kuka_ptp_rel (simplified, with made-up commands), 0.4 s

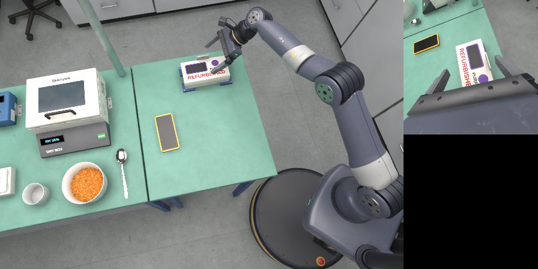R joints 23 66 30 -136 -70 -79, 772 -138 121, 49 51 -71, 72 -70 -1, 110. Torso joints 519. Base. Camera 454 383 977, 19 -27 -94, -83 -56 -1

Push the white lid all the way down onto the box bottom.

PTP_REL {A1 1.32, A2 -2.07, A3 0.40, A4 -0.21, A5 -2.13, A6 0.24}
